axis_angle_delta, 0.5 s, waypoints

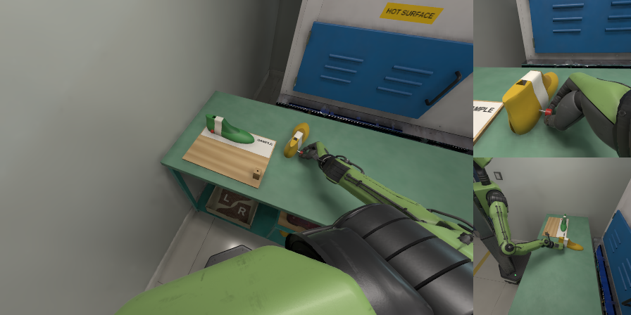R 454 -450 27, 53 28 -80, 61 -78 13, 4, tips 15 31 124, 16 57 126, 7 44 66, -10 42 59. Base. Camera 117 -23 657, 53 -18 -83, -31 -95 0

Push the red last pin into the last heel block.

position: 0.2 0.2 0.0; rotation: -0.95 0.30 -0.07 0.5; gripper: 0.1; thumb: 0.1 0.6 -0.1; index: 0.0 -0.6 -0.2; middle: 0.0 0.0 0.0; ring: 0.0 0.0 0.0
base: 0.0 0.0 0.0
